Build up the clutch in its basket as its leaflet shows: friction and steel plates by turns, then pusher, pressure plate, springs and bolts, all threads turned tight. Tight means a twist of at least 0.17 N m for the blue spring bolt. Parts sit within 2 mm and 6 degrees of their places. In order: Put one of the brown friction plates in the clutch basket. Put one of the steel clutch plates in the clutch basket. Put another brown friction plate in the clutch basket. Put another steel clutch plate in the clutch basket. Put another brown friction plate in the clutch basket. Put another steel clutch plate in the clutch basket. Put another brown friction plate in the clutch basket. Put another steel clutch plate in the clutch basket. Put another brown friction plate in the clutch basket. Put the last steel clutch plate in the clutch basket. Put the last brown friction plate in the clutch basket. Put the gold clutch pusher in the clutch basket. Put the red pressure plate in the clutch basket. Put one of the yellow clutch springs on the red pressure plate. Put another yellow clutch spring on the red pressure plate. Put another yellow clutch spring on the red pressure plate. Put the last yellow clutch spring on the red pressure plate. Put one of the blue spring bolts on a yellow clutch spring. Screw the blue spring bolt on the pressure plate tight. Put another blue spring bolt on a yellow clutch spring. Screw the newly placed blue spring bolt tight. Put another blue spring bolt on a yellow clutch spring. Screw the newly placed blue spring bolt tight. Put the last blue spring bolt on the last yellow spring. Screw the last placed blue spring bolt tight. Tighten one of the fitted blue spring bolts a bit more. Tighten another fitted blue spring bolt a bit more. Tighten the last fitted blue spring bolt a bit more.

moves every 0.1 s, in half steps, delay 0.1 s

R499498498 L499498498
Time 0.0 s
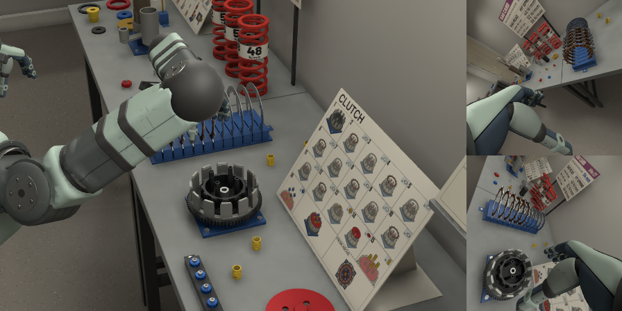C535 R481701559499600500546500589081t513490603i518589604m503590605r489590602e482631473 L373700604500600500454500411081t513510603i518411604m503411605r489410602e301624567

R499494498 L499494498
R499482498e499484503 L499482498e501484502
R497472499e500472504 L497474499e502474504
R497476497e502474504 L497476499e502476504
R497490497
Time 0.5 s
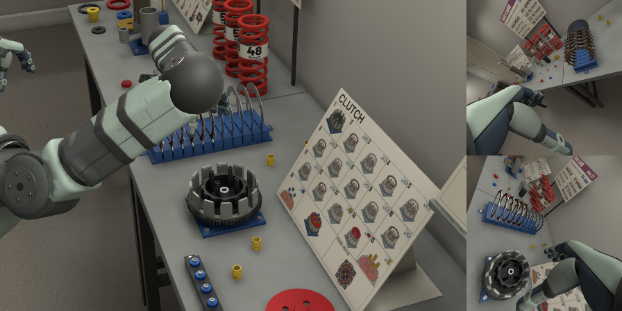C535 R481696559499600500546500589081t513490603i518589604m503590605r489590602e482628473 L373696604500600500454500411081t513510603i518411604m503411605r489410602e301621567

L499498498
L499498498
hold
hold
hold
R499498498 B502500494
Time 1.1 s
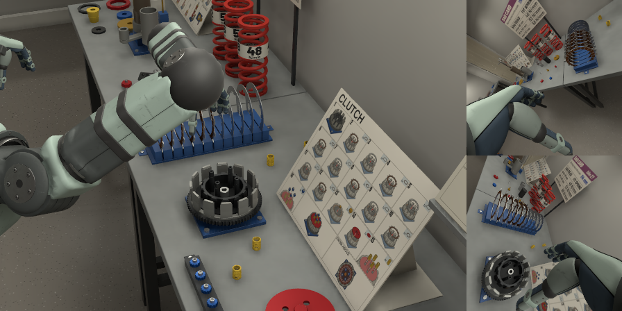C535 R481696559499600500546500589081t513490603i518589604m503590605r489590602e482627473 L373695604500600500454500411081t513510603i518411604m503411605r489410602e301619567

B506499484
B510497472
B513496461
B516495451
B519494443
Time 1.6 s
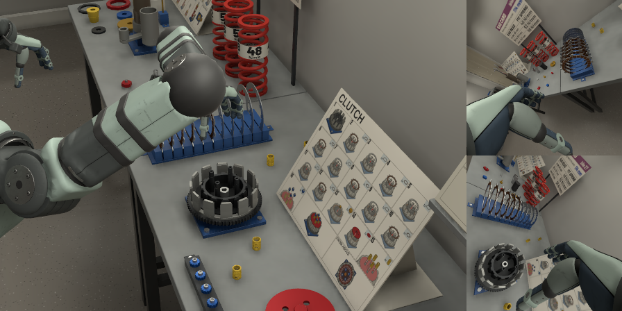C535 R489696553500600500553500585081t513490603i518589604m503590605r489590602e483627467 L385695606500600500447500415081t513510603i518411604m503411605r489410602e311619575

B522494436
B524493431
B525492427
B525492424
B525492424
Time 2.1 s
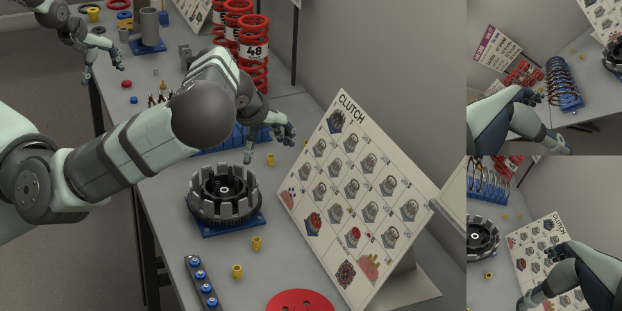C535 R514696528500600500572500569081t513490603i518589604m503590605r489590602e486627446 L426695606500600500427500431081t513510603i518411604m503411605r489410602e347619594

B525492426
B524493429
B522494434
B520494440
B518495448
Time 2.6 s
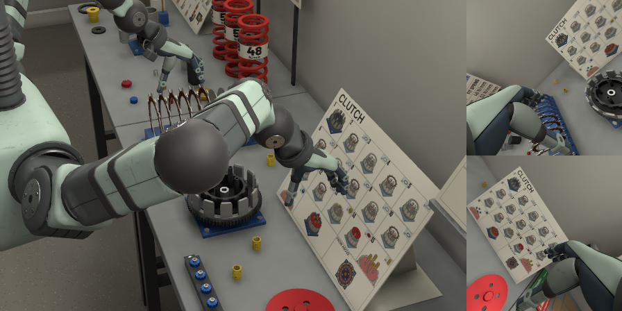C535 R532696494500600501589500546081t513490603i518589604m503590605r489590602e483627423 L470695593499600500411499454081t513510603i518411604m503411605r489410602e390619604

B515496458
B511497468
B507498479
B503499491
hold
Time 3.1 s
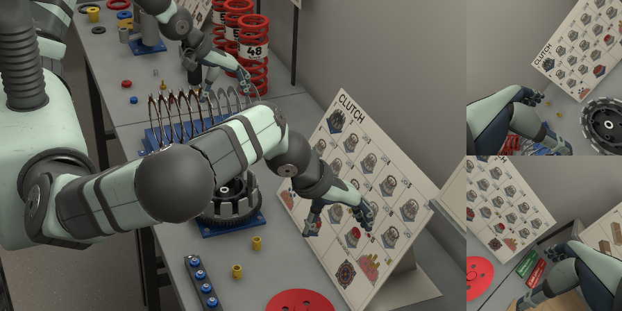C535 R538696474500600501595500533081t513490603i518589604m503590605r489590602e478627411 L491695581499600500405499468081t513510603i518411604m503411605r489410602e414619605

hold
hold
hold
hold
hold
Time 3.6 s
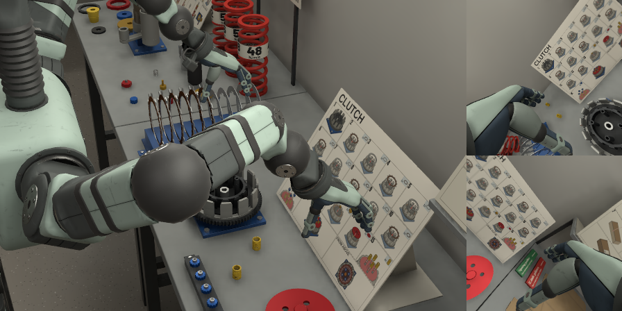C535 R538696474500600501595500532081t513490603i518589604m503590605r489590602e479627411 L491695581500600500405500468081t513510603i518411604m503411605r489410602e414619605

hold
hold
hold
Li501500500r500513501
Li502500500m501500500r500537494
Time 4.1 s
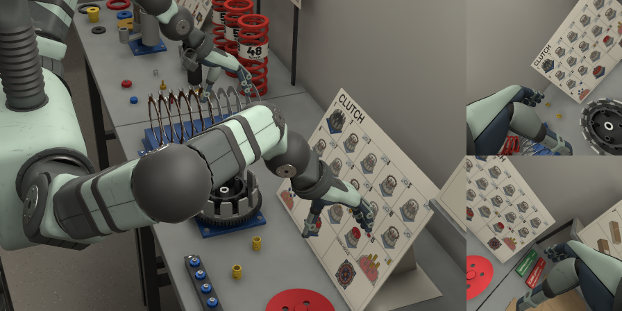C535 R538696474500600501595500532081t513490603i518589604m503590605r489590602e479627411 L491695581500600500405500468081t513510603i518411604m503411605r489410602e414619604

Lm502500500r502553471
Lr502541456
hold
hold
Lr500501494
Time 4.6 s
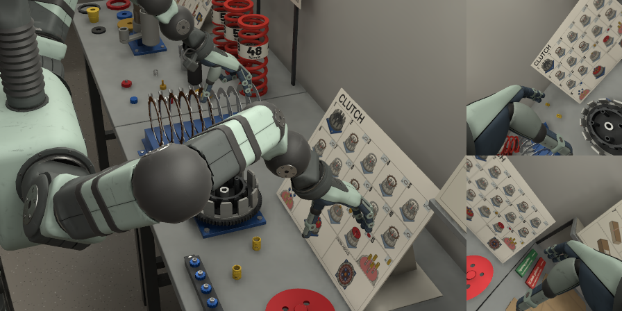C535 R538696474500600501595500532081t513490603i518589604m503590605r489590602e479627411 L491695581500600500405500468081t513511603i520411604m505411605r491467561e414619604

Lr500500496
hold
Ri501500500r500487501
Ri502500500m501500500r500463494
Rm502500500r502447471
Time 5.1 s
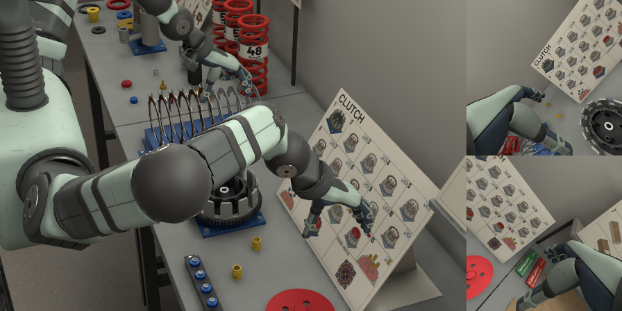C535 R538696474500600501595500532081t513490603i518589604m503590605r489582603e479627411 L491695581500600500405500468081t513511603i520411604m505411605r491467556e414619604

Rr502459456
Rr502483463
Rr501497482
Rr500499494
Rt500501500i500496501m500499500r500499496 L498500501t500499500i500504501m500501500
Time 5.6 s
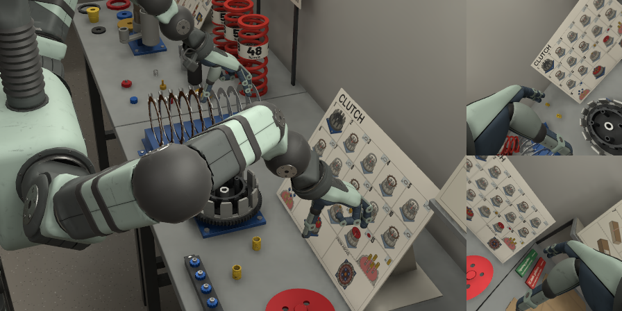C535 R538696474500600501595500532081t513489603i520589604m505590605r492534559e479627411 L491695581500600500405500468081t513511603i520411604m505411605r491467556e414619604

R491502510500496500500t500504501i500493501m500496500r500500497 L495502513t500496501i500507501m500504500
R485508526502490499500t500507501i500490501m500492500 L492506527t500493501i500510501m500508500
R476512545504484500500t500510501i500490500m500490500 L486512548t500490501i500510500m500510500
R468516562504478500500t500511500i500490500m500489500 L482518569t500489500i500510500m500511500
R461522576506474499500t500511500i500490500m500489500 L479522583t500489500i500510500m500511500
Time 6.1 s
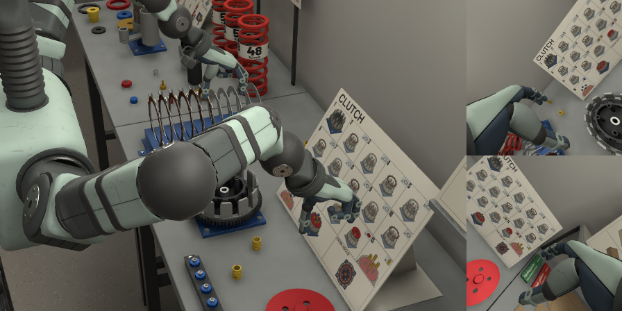C535 R534698482499600503591499541068t513498605i520577605m505580605r492534555e480627413 L490697589500600500405500468068t513502605i520423605m505420605r491467556e411623608

R458526584506470499500t500511500i500489500m500489500 L476526591500498500500t500489500i500511500m500511500
R455526587506468499500t500511500i500489500m500489500 L475526594t500489500i500511500m500511500
R454526585509468500500t500511500i500496500m500489500 L477524593t500488500i500511500m500511500e454564535
R457526582509470500500t500504500i500496500m500495500 L476524591t500489500i500511500m500511500e460574533
R458526584509470500500t500503500m500496500 L476526591t500490500i500506500m500511500e466578528
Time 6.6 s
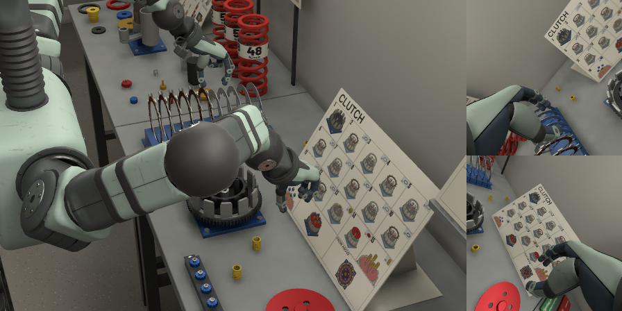C535 R522706505498600508575496566036t513515605i520563606m505564605r492534555e487627423 L484705615500600499405500468034t513485605i520440606m505437605r491467556e397638619

R458526584508468499500t500499500i500499500m500499500 L476526591t500490500i500506500m500505500e471568519
R458526584506468499500t500509499i500495499m500495499r500500499 L476524591502498499500t500497500i500504500m500505500e474552511
R458526584507470501500t500502500i500499500m500499500r500501500 L477524584t500496500m500504500e485538506
R455528583509470500500t500504500i500498500m500498500r500501500 L482524573t500498499i500503499m500502499
R459524577508470499500t500499500i500501500m500501500r500500501 L485524552t501491497i500505498m500504498r500499498
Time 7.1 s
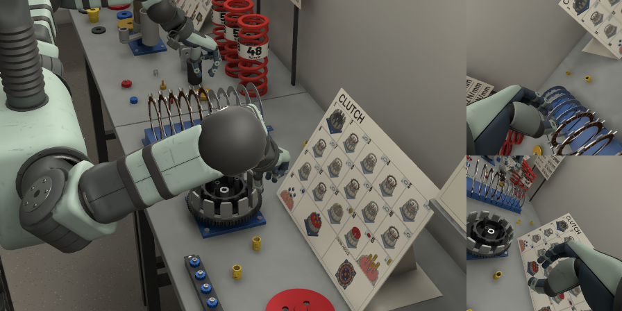C535 R509714532494599514550491586028t513519604i520560605m505560605r492534555e497632443 L477713642500600499406500467015t513475605i520448605m505447605r491467556e388657624

R463522571506472499500t500499500e522532556 L491522530t500498500i501500500m500501500r500499500
R471518554504480500500m500501500 L495514513t500497500i500501500m500502500r500500499
R480512535504486500500 Lt500493498i499503499m500504499r500500498
R488504518504492500500 Lt499502501i500499501m500500501r500500501
Li500497501m500498501r500500501
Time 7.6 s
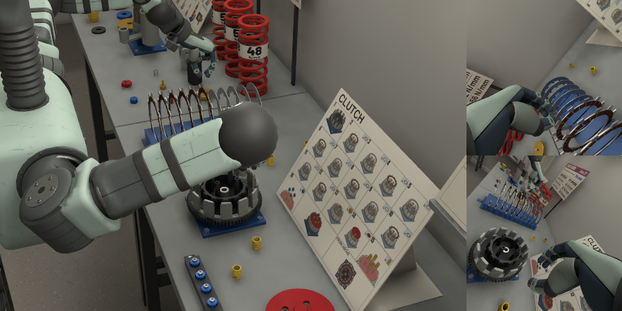C535 R502719546491598517535487593030t513518604i520560605m505561605r492534556e500637453 L476717646500600500406500467004t513468603i519452604m505451604r491466554e387659625

hold
hold
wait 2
R498498496
R498498494 L496496495
hold
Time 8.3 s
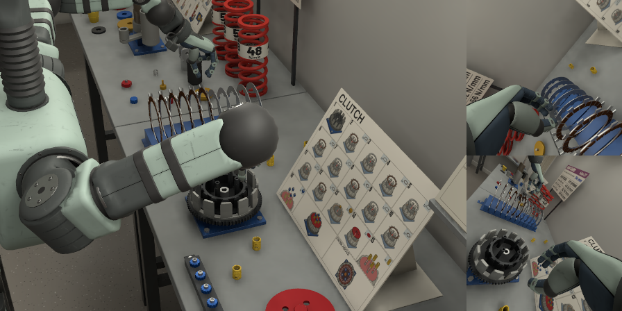C535 R502719546491598517534487593030t513518604i520560605m505561605r492534556e500638453 L476717646500600500406500467013t512473605i520448606m505448605r491466555e387659625

hold
hold
L502512495
L503526492500502500500
L502536490500504500500
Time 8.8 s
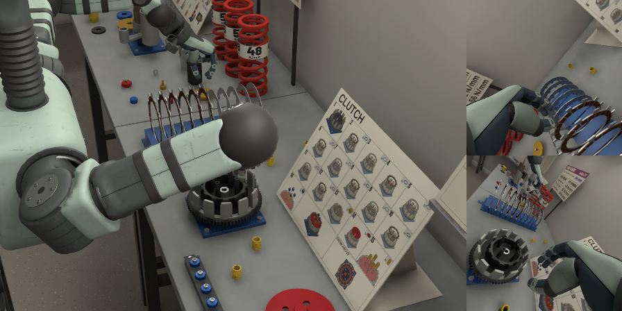C535 R502719546491598517535487593030t513518604i520560605m505561605r492534556e500638453 L477719645500600500406500467013t512473605i520448606m505448605r491466555e387659625

L500540491500504500500
R498498496 L499534494
L498526496t500497500i500503500m500502500
L498516496t500494500i500506500m500505500
Lt500494500m500505500
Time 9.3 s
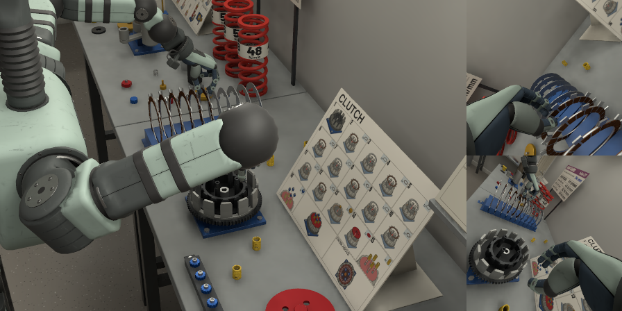C535 R502718546491598517535487593030t513518604i520560605m505561605r492534556e500638453 L477728644500600499405500469010t512472605i520449606m505449605r491466555e388660625

L499498498t500494500i500506500m500505500
L499498498t500494500i500506500m500506500
Lt500498500i500502500m500505500
Lt502486494i498507497m500505497r500500499
Lt504472485i497513493m499510492r500500497
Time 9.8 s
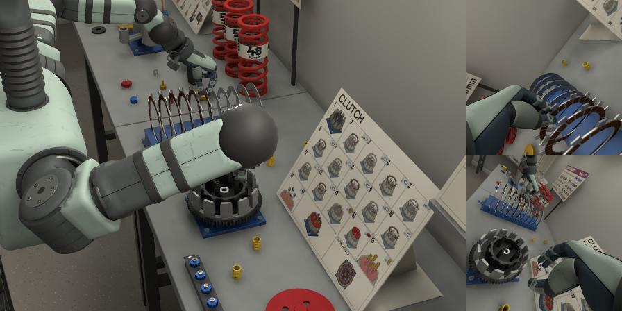C535 R502718545491598517535487593030t513518604i520560605m505561605r492534556e500638453 L477728644500600500405500469000t512468606i520455606m505455606r491466555e389660625

Lt506464477i496517490m498515489
Lt505466479
Li494518491r500500498
Lt505467480r500500498
Lr500500498
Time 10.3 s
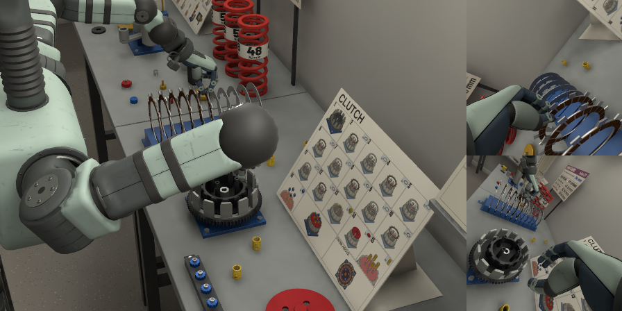C535 R502718546491598517535487593030t513518604i520560605m505561605r492534556e500638453 L477729644500600500405500469000t512464604i519455605m506455605r491466552e389661625

L497494497
L497480497r500499498
L499464498
L498452496
L499444492r500499498
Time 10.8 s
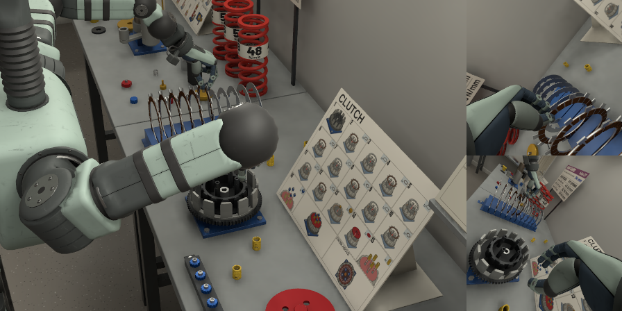C535 R502718546491598517535487593030t513518604i520560605m505561605r492534556e500638453 L477724645500600500405500469000t512464604i519455605m506455605r491465549e388660625

L504444479
L510446463
L518446440
L523444422
L524442414
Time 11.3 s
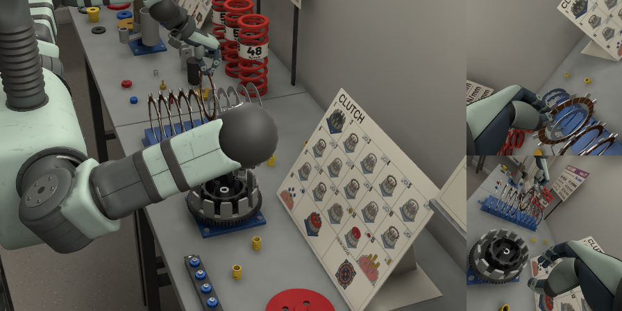C535 R502718546491598517535487593030t513518604i520560605m505561605r492534556e500638453 L481709635500600500405500469000t512464604i519455605m506455605r491464547e389654624

L520446415
L509456431497496503500
L499466448492492506500
L491472458484486509500
L485476465478480514500
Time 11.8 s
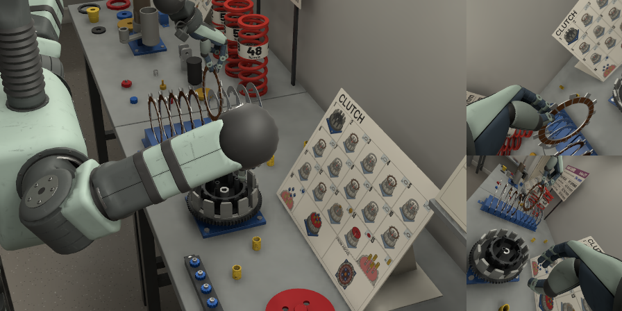C535 R502718545491598517535487593030t513518604i520560605m505561605r492534556e500638453 L484697616497600496406496465000t512464604i519455605m506455605r491464547e396640620

L481484467477478517500e520480491
L481492467477478517500
L482502469476478515500
L487508471476478515500
L493514473477478517500
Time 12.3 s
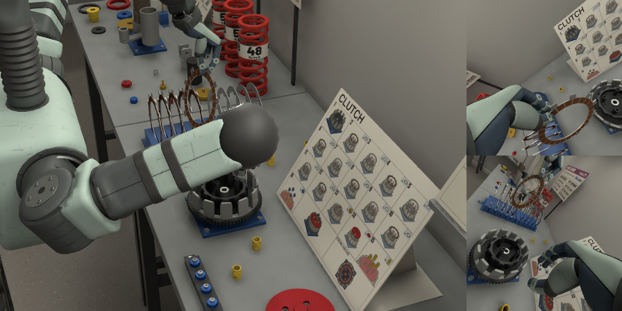C535 R502718545491598517535487593030t513518604i520560605m505561605r492534556e500638453 L479695607486595471418473450000t512464604i519455605m506455605r491464547e400635618

L495518474477478517500
L498522475476478515500
L498526475476478515500
L500530474477478517500
L501532473479478516500
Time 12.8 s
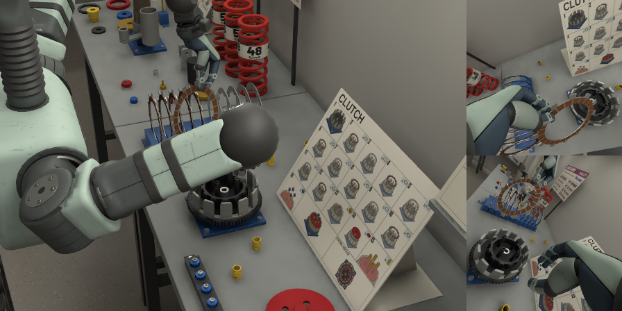C535 R502718545491598517535487593030t513518604i520560605m505561605r492534556e500638453 L478701599481582447436448443000t512464604i519455605m506455605r491464547e406635618

L504536474478476514500
L508538477476476515500
L508542479476478515500
L511542480476478515500
L511538484477478517500
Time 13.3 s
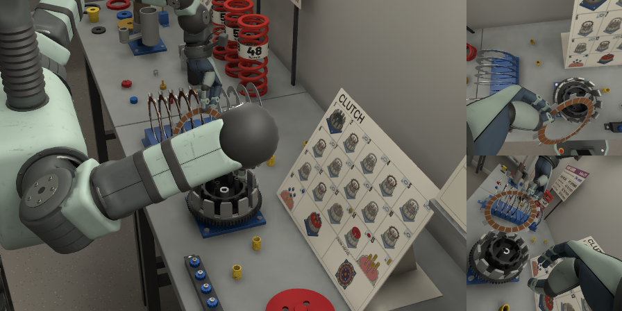C535 R502718545491598517535487593030t513518604i520560605m505561605r492534556e500638453 L480712593484565426458427446000t512464604i519455605m506455605r491464547e413640619

L510534487479478516500
L509532490478478514500
L509532490476476515500
L511534491476476515500
L513536490478478514500
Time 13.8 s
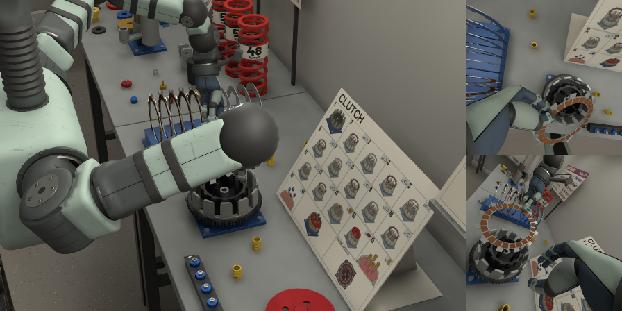C535 R502718545491598517535487593030t513518604i520560605m505561605r492534556e500638453 L484721589493544410482411458000t512464604i519455605m506455605r491464547e419647620

L513538490479478516500
L512536493479478516500
L510528493481484512500
L507520495488488507500
L502508495494494502500
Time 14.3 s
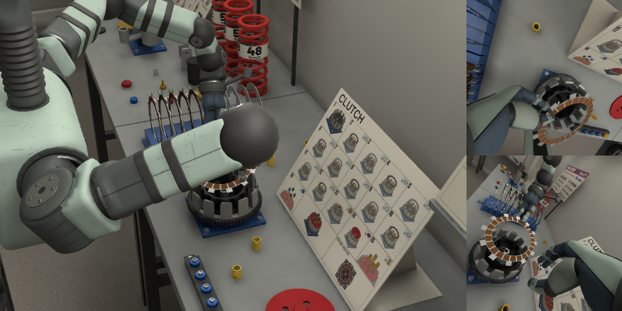C535 R502718546491598517535487593030t513518604i520560605m505561605r492534556e500638453 L488730588506526404501403474000t512464604i519455605m506455605r491464547e424656620

L498500496498498501500
hold
hold
L499512494501498497500
L500528491502494495500
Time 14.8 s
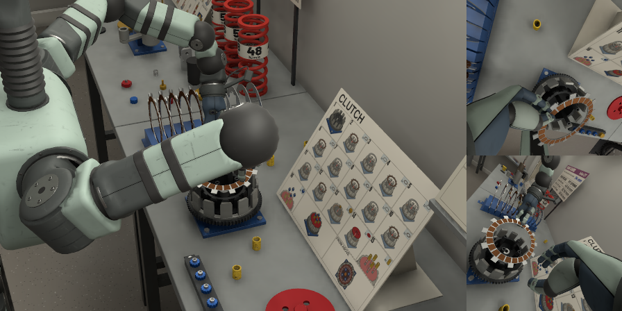C535 R502718545491598517535487593030t513518604i520560605m505561605r492534556e500638453 L488731587508524403502403476000t512464604i519455605m506455605r491464547e425658621

L499532492
L498530494
L500518496
hold
L499498498
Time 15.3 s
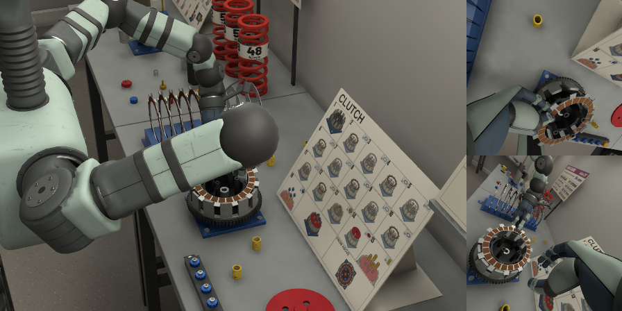C535 R502718546491598517535487593030t513518604i520560605m505561605r492534556e500638453 L489738586510525404501403475000t512464604i519455605m506455605r491464547e425662621

hold
Lt504474487i498514494m498512494
L497498499t501491497i499505498m499504498
L497498503t499500500i499499500m499500500
L497498508t499500499m499500499
L497498514t500500499i499499500m500500499
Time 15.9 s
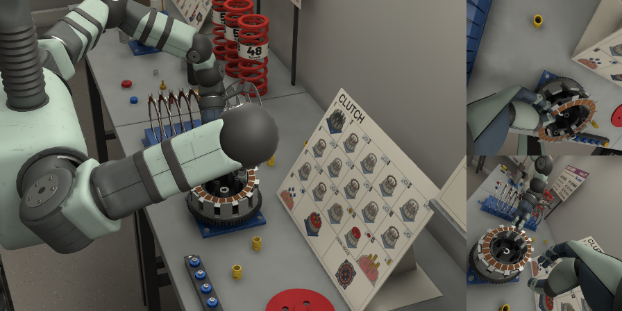C535 R502718545491598517535487593030t513518604i520560605m505561605r492534556e500638453 L489738587510525404501403475000t512466605i520455606m506454605r491464547e425662621

L495496519t501500499i499499500m500500499
L495494524t501502500i499497500m500497500
L495490533t500506501i500494500m500494501r500501503
L497484538502502499500r500502505
L501484532507506495500t500504500i501497500m499497500r500502506
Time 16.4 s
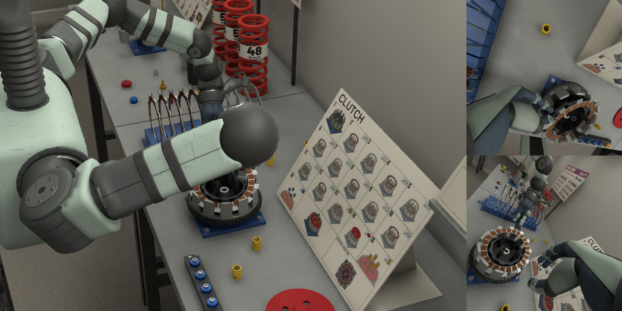C535 R502718546491598517535487593030t513518604i520560605m505561605r492534556e500638453 L488737594511525404501403475005t512469604i519451606m506451605r491464548e424661621

L506484524512512493500r500501505
L511480526518518490500
L514476533522522486500r500500502
L517476539526522484500t500501500
L517476540526524484500
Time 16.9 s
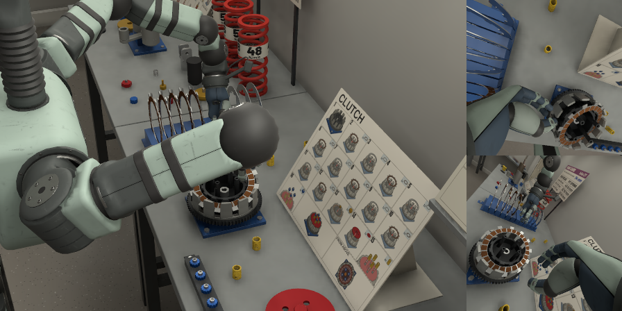C535 R502718545491598517535487593030t513518604i520560605m505561605r492534556e500638453 L490733603501536407489407464012t512473604i520448606m505448605r491466555e429655618

L517476539525524483500
L515478535525524483500
L515480535526524484500
L514482533524522485500
L514482533524522485500
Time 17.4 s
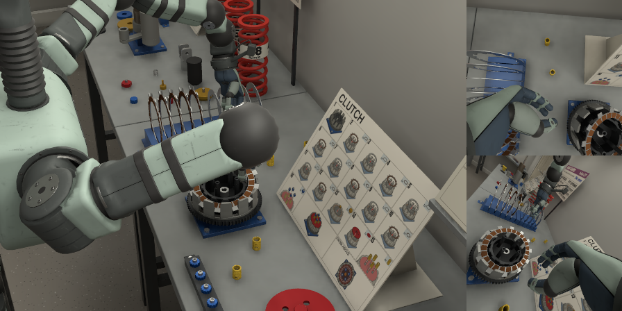C535 R502718546491598517535487593030t513518604i520560605m505561605r492534556e500638453 L494728615488559420465422448013t512473604i520448606m505448605r491466555e433648614

L512484534526524484500
L513484536526524484500
L513484536525524483500
L515484535525522483500
L512486534524522485500
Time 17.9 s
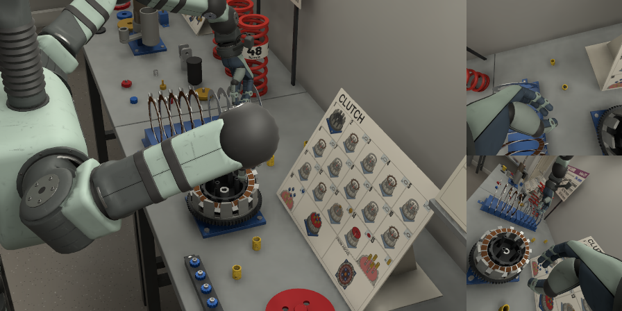C535 R502718545491598517535487593030t513518604i520560605m505561605r492534556e500638453 L499725626483578440442443442013t512473604i520448606m505448605r491466555e433643612

L512486532526524484500
L511488530526524484500e493502505
L510490528524522485500e492504506
L511490530524522485500
L514490538525524483500
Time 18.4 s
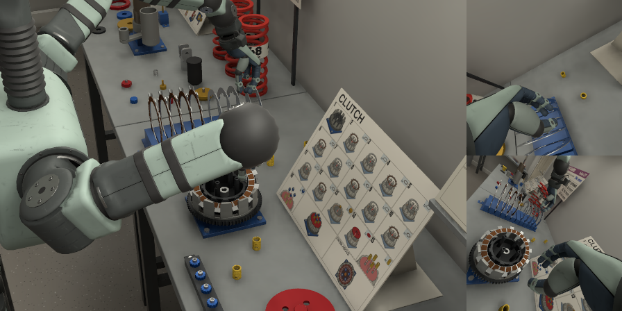C535 R502719546491598517535487593030t513518604i520560605m505561605r492534556e500638453 L503722638485593467421468448013t512473604i520448606m505448605r491466555e430641613

L517490545525524483500
L515492546526522484500
L513496540524522485500
L511500530522522486500
L508504523520518487500
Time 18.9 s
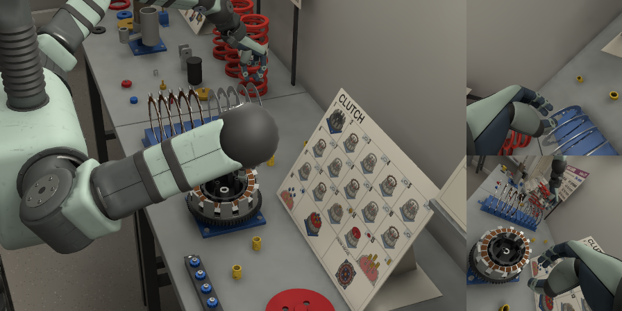C535 R502718546491598517535487593030t513518604i520560605m505561605r492534556e500638453 L507721649494599490409490461013t512473604i520448606m505448605r491466555e429643614

L505510515513512490500
L503516512
L501512506
hold
L498496496
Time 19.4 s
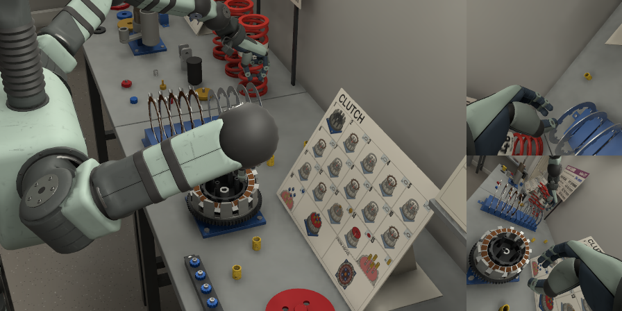C535 R502718546491598517535487593030t513518604i520560605m505561605r492534556e500638453 L509724655500600500405500469013t512473604i520448606m505448605r491466555e429647616

hold
hold
hold
L497498482502500499500t500504500i500496500m500496500
L490500463501500497500t500505500i500495500
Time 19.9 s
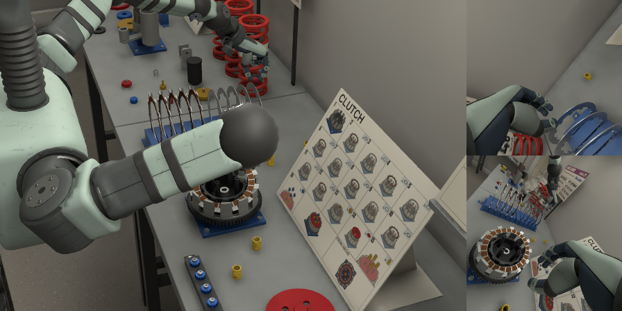C535 R502718546491598517535487593030t513518604i520560605m505561605r492534556e500638453 L509724655500600500405500469013t512473604i520448606m505448605r491466555e429646616

L486498443500500496500
L483500425502500495500
L479500411502500495500
L478502403501498493500
L479502400501498493500e477490503
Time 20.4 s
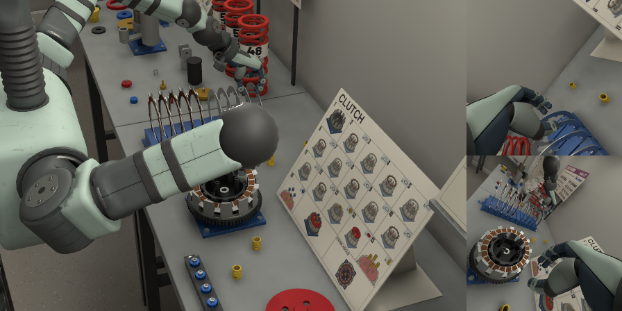C535 R502718545491598517535487593030t513518604i520560605m505561605r492534556e500638453 L505725635505600501405505469022t512478604i520443606m505444605r491466555e421641617

L479502400501500493500
L479502400501500493500
L479500400501500493500
L478502398501500493500
L479502400501500493500
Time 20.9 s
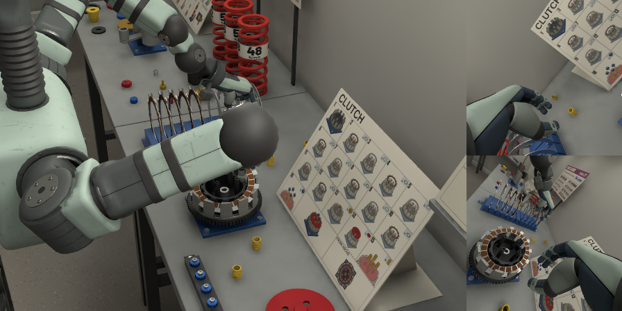C535 R502718545491598517535487593030t513518604i520560605m505561605r492534556e500638453 L499726605513599503406514468022t512478604i520443606m505444605r491466555e419636615

L481504406501500493500
L483506416501500493500
L487510436
L491512458
L494506481
